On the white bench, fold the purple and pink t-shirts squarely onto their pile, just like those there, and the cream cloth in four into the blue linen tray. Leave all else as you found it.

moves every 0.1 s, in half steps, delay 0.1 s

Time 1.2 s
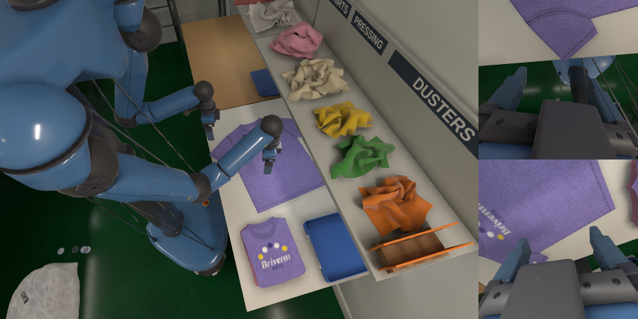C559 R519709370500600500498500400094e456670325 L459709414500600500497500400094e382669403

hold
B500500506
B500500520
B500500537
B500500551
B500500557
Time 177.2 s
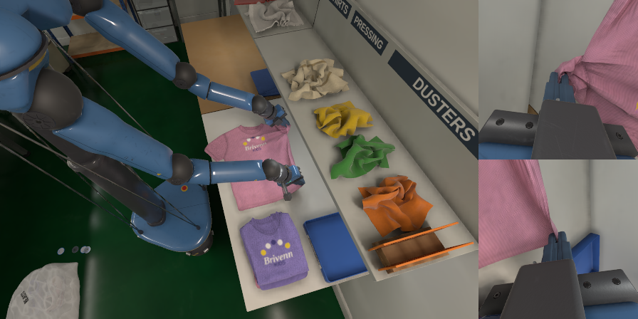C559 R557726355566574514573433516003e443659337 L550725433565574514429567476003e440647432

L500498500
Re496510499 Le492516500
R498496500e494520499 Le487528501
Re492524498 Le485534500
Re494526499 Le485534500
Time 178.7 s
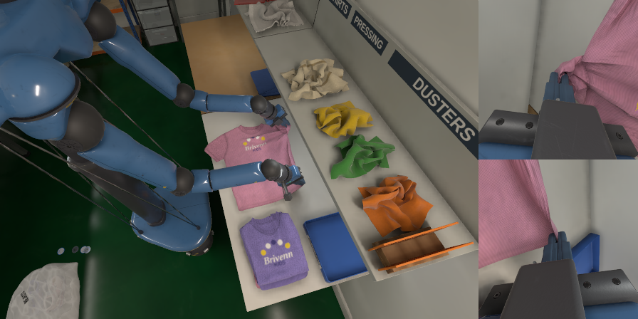C559 R557726355565574514573433516003e439682336 L550725433565574514429567476003e432674432

Re504540501 Le500540500
Re504538501 Le500540500
Re506536501 Le502538500
Re506530501 L500500500e502532500
Re504524501 Le502524500
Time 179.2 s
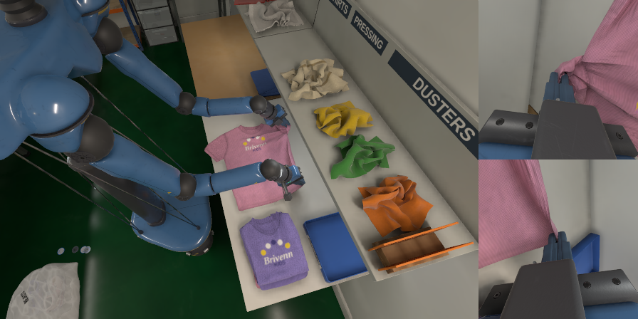C559 R557726355565574514573433516003e440693336 L550725433565574514429567476003e432685432

R500500500e504518501 L500500500e502518500
Re504514501 Le502514500
hold
hold
hold
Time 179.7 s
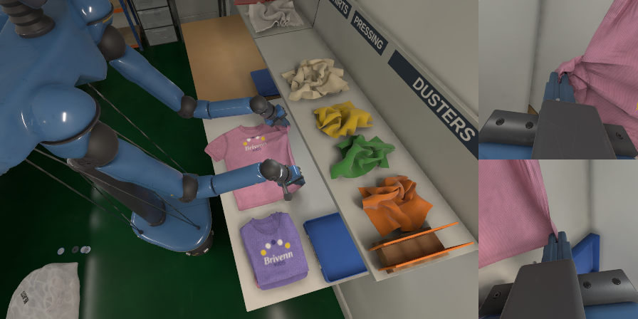C559 R557726355565574514573433516003e441697336 L550725433565574514429567476003e432690432

hold
hold
R504508501 L506510500
R510516500 L513520499500500502500
R516526500500500502500 L519528499
R520534501 L523536498500500502500
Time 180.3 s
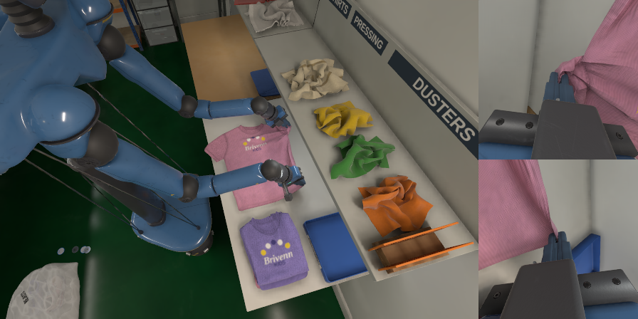C559 R558728355566574514573433516003e442697336 L551727433565575514429566476003e434688432

R522536501500500502500 L523540498500500502500
R520536501499500504500 L523538498500500502500
R518538500 L521540497499500504500
R516538500500500502500 L519540497499500504500
R516536500499500504500 L517536498499500504500
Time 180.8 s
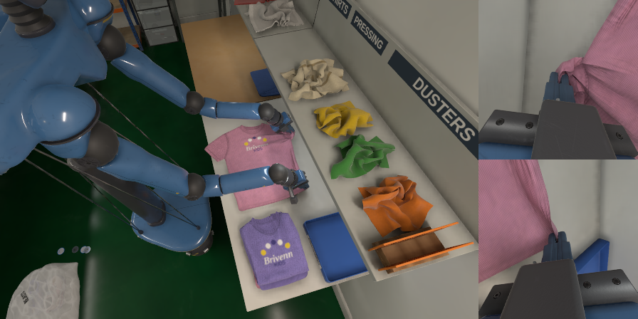C559 R564738355563576513575435516003e448693337 L558738432563577514427564476003e442682431

R515534500499500504500 L515530498499500504500
R510528500499500504500 L511524499499500504500
R506518500 L506518500
R502508500 L502508499
hold
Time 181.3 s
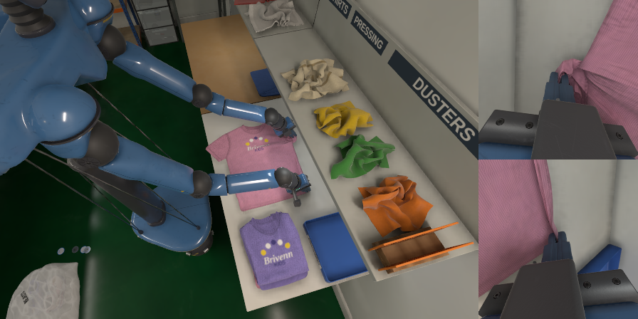C559 R568747355561579513577438517003e454690338 L562746432560579513425562475003e452671431

hold
R500498500
hold
hold
R500500498
R502500499 L500500500e502502500
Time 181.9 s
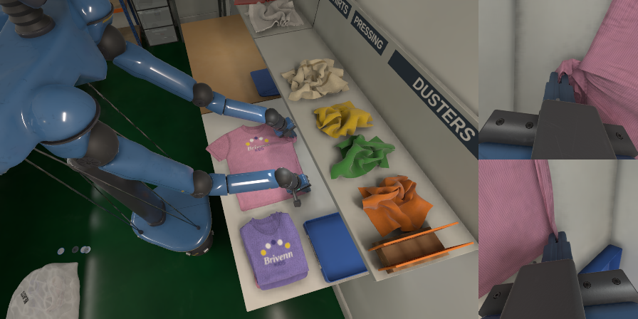C559 R568747355561579513577438516003e454690338 L562747432560579513425562475003e452671430

Le502502500
hold
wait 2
R498500500500500500519 L500500500500500500518
hold
hold
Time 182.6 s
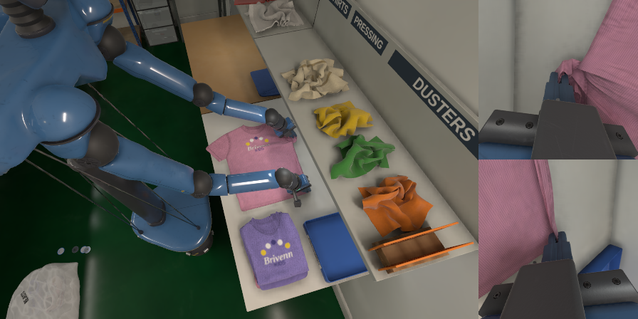C559 R568747355561579513577438516003e454690338 L562747432560579513425562475005e453671430

hold
hold
hold
hold
hold
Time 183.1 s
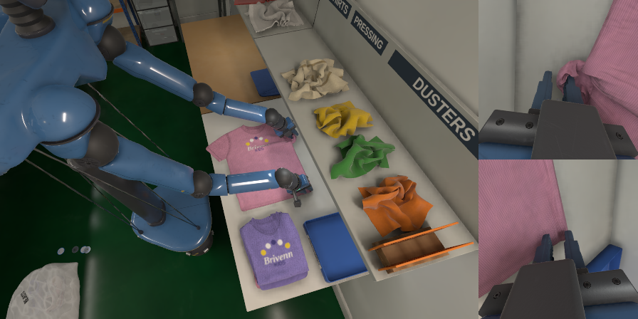C559 R568747355561578513577438516022e454690338 L562746432561579513425562475021e453671430

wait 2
R500496500 L498500500
R496476499 L494482499
R488454497 L490460498
R478440497 L478438497
R468434494500500502500 L468428496500500502500
R457446489498500510500 L454438503501502504500
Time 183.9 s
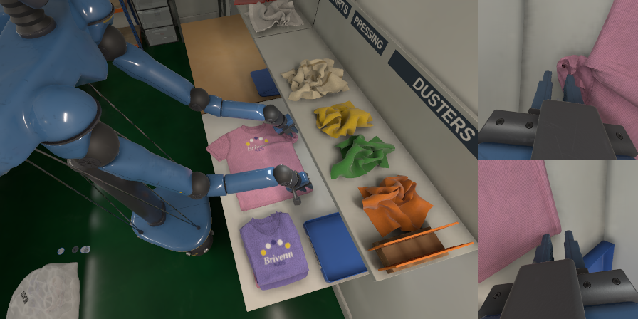C559 R566739355561578513577438516022e451692337 L560738431560579513425561475021e446679431

R450464487496500516500 L443450513500506506500
R442476486498500516500 L432462526502506509500
R434480484496500517500 L422466538502504509500
R428484482496500517500 L415468543502504509500
R426490482496500517504 L413468542502506509504
